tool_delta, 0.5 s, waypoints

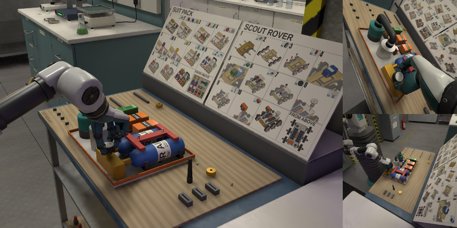R -164 469 826, 0 100 -1, 40 1 92, 28, tips 14 25 124, 24 68 125, 6 68 125, -10 41 60, -21 40 55. Base. Camera 535, 0 42 91, 100 0 0

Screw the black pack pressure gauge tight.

R501500499500500618486t504520494i498487497m499491497r500501496l500501497 B500500500
